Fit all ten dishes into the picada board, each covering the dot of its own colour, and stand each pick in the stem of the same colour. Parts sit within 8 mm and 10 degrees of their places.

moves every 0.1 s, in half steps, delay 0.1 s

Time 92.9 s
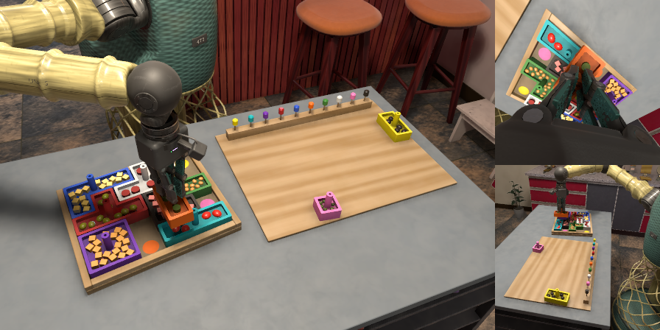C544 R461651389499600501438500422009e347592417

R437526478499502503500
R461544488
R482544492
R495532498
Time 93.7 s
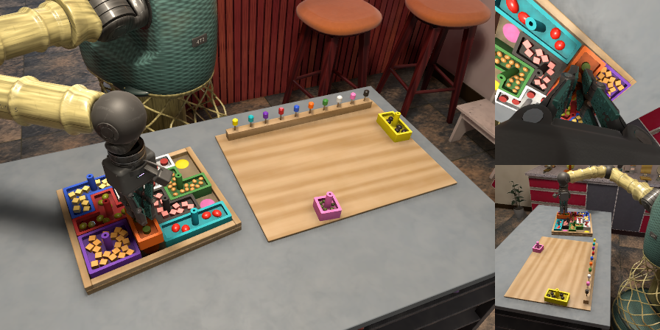C544 R449662385498600500437499422009e335604420

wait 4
R503496501
R503496503
hold
hold
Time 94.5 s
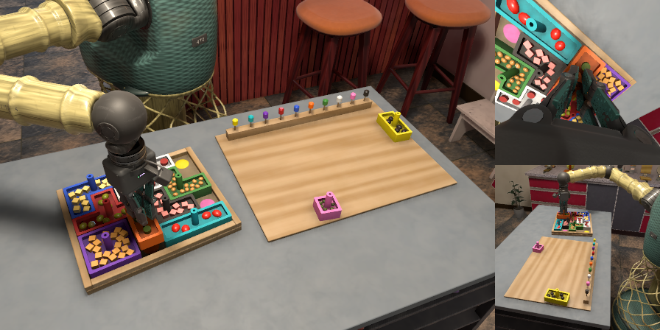C544 R449662385498600500437499422009e335603420

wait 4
R500498500
R497500499500498500500
R497504499
R500508500
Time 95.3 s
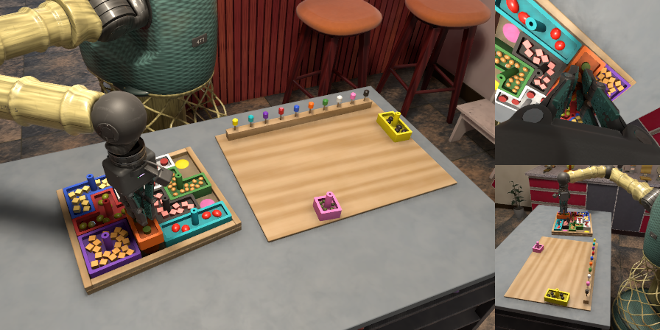C544 R449662385498600500438499422009e335604420

R503510501
R501508502
R499508503
R499510503
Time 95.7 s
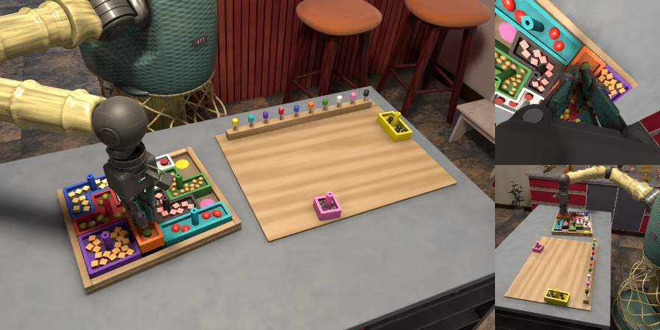C544 R449664385498600500438499422009e335604420

R501510502
R503508501
R501508502
R501510502
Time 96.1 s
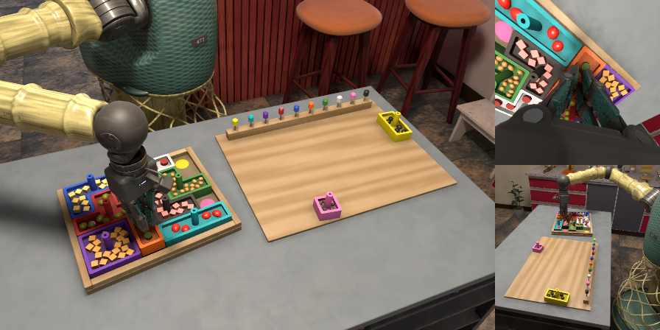C544 R449667385498600500438499422009e335605420

R501510502
R501508502
R501506502
R501504502
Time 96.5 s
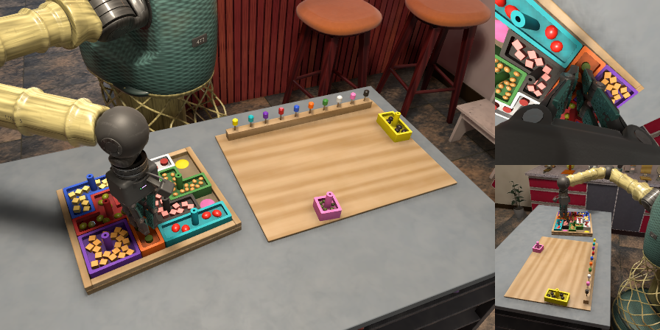C544 R449669385498600500438499422009e335605420

R500502500
hold
hold
hold
R501500502500500500523
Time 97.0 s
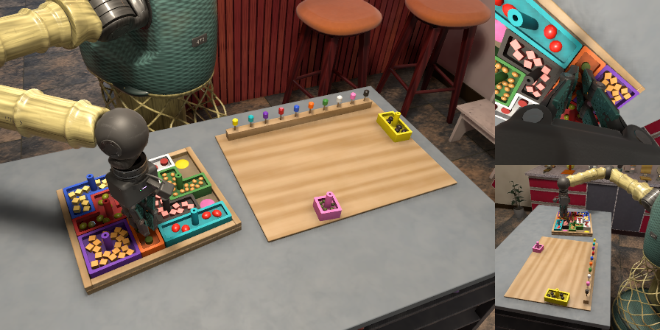C544 R448670385499600500438499422009e335605420

hold
hold
hold
hold
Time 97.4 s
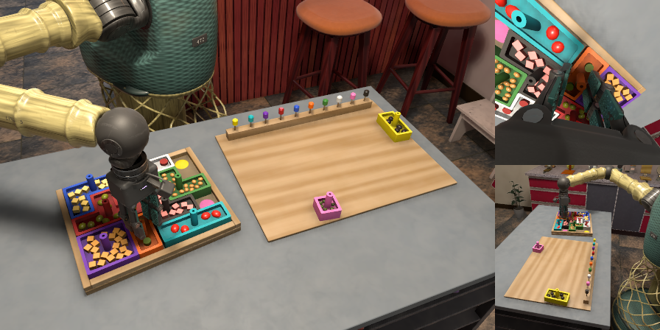C544 R449670385499600500438499422033e335605420

hold
hold
R501484502
R503468501
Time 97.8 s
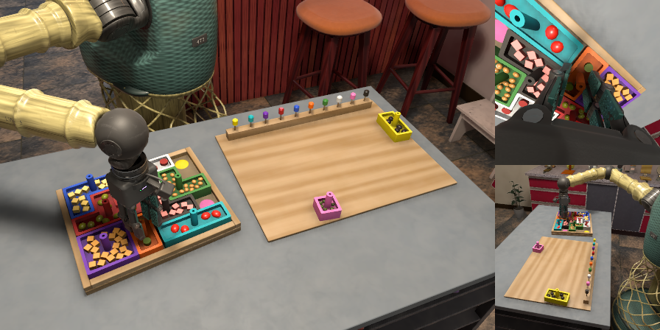C544 R448670385499600500438499422033e335605420

R507444506
R515428511
R534438521500498500500e527466491
R555466534e543460485
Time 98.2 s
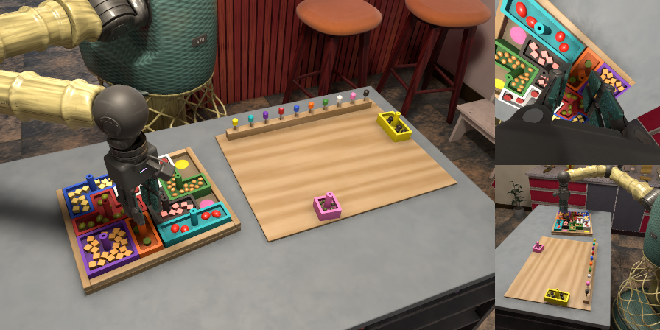C544 R451658386499600500438499422033e336602420

R580488550500496500500e563448479
R601496563500494500500e583436476
R611496572500494500500e595434475
R614498575500492500500e603436478
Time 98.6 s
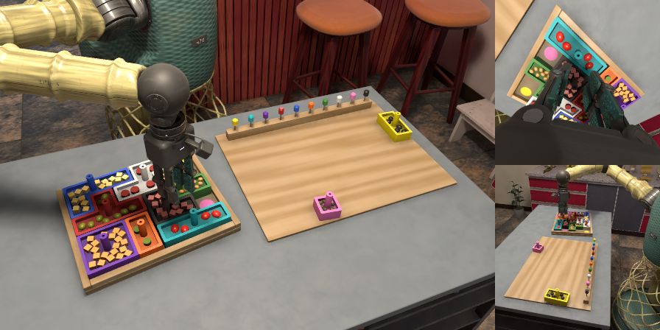C544 R469655397498600500440499420033e349591416

R616500574502490499500e611440481
R616500574501490497500e613450485
R618500574501492497500e617452490
R617500576501492497500e623456496
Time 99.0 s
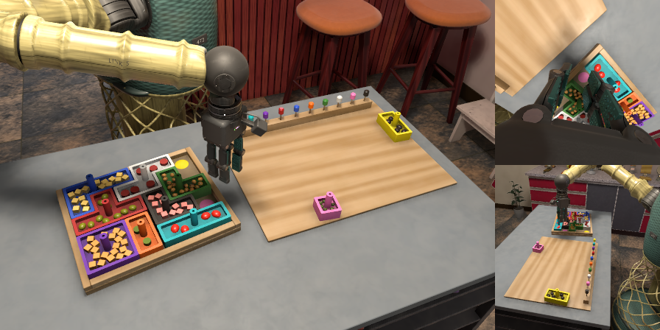C544 R493655413498600500446499416033e372578412

R616500574501490497500e623462500
R616498574501490497500e624470504
R616500574499490498500e627476510
R618500574499490498500e627480516
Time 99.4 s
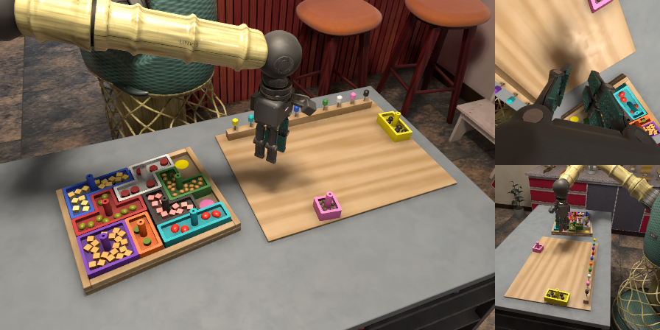C544 R517655428498600500452499413033e400569412

R618500574501490497500e625484521
R615500572501492497500e623488526
R615498572501492497500e622494531
R616500574500490500500e622500535
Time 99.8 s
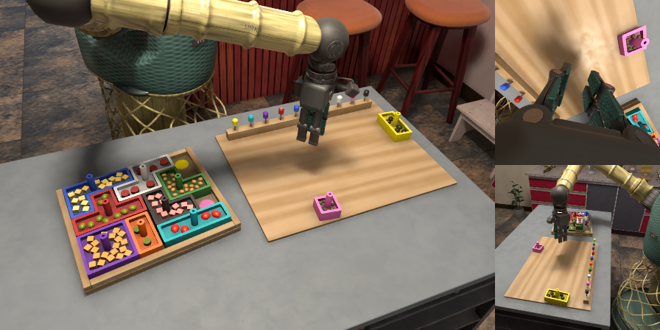C544 R542655444498600500457499410033e427565417

R618498574499490498500e620502542
R618500574499490498500e618506548
R615498572501492497500e613510550
R615500572501492497500e610516555
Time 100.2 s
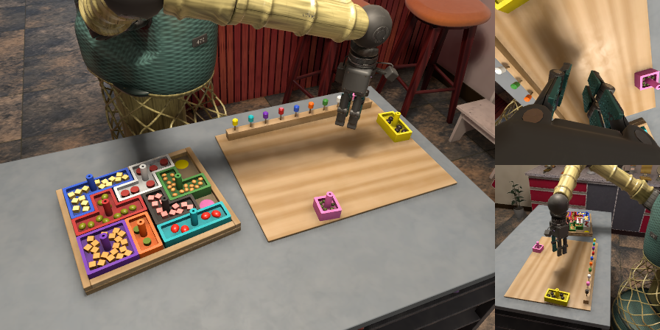C544 R566655460498600500464499407033e453565427

R617500572499492498500e609518562
R615500572499492498500e608522566
R609498568e598524566
R595504559499496498500e585526563
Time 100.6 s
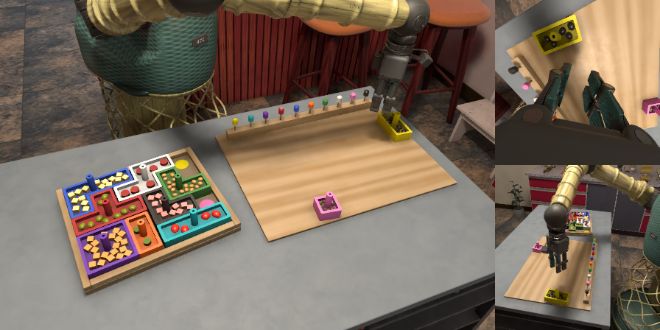C544 R591655475498600500469499405033e477569440

R574518544e565528549
R551534529
R527538513
R510534503
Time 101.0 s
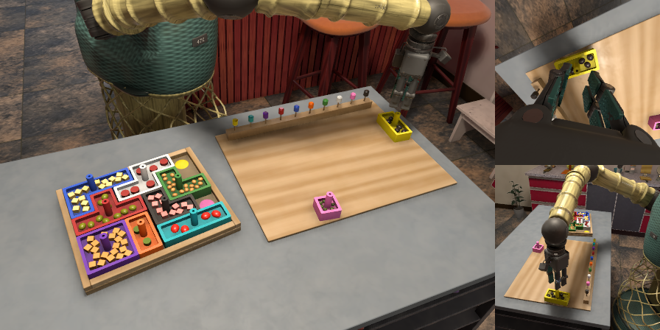C544 R605660484498600500471499404033e493575451

R502520499
R500510500
hold
hold
